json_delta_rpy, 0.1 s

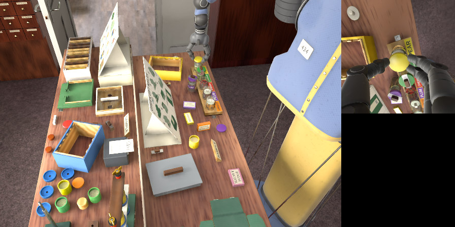R 107 -793 908, -1 -1 -100, -80 60 0, 42, tips 0 -32 176, 15 32 178, -15 33 178. Base. Camera 863 522 1956, -28 -64 -72, -92 40 0

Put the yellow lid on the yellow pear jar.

{"arm": {"position": {"x": -0.6, "y": -0.9, "z": -6.1}, "grip": 0.18}}
